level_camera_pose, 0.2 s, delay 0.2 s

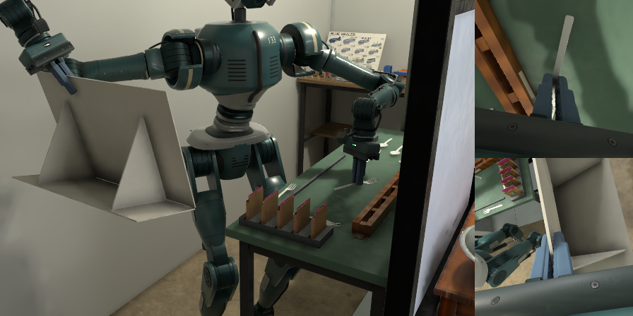R -386 231 1116, 57 81 -12, -54 26 -80, 3. L 345 550 1299, -6 99 -11, -37 8 92, 6. Base. Camera 623, 0 34 94, 100 1 0
R404558529557581488446526420003 L586638575494599489463508592006 B500500500

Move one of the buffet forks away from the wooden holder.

R404557529558581488447526420000 L582649581492599491481508598000
